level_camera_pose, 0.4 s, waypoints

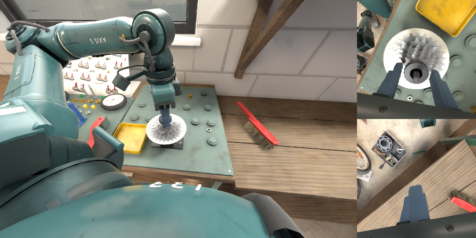R 406 197 49, 0 100 0, -84 0 55, 0. L -42 250 260, 0 100 0, -23 0 97, 47. Base. Head 33 45. Camera 391, 0 71 71, 100 0 0
R601549262500600500416500555000 L490562315500600500477500597047 B500500500 E500500

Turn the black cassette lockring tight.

L490562315500600500415500553047 E499500
